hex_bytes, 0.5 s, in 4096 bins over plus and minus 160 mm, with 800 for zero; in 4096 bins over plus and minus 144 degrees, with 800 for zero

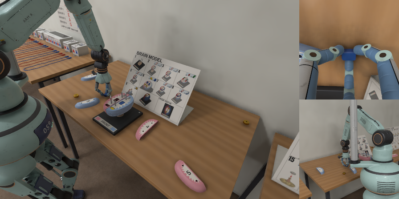R -256 579 865, 0 100 0, 91 0 41, 22, tips 0 -19 147, 16 9 146, -17 10 147. Base. Camera 598, 2 58 81, 100 -4 0

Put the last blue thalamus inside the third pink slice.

67D751499800800800F32800800800800800800800800800800800800
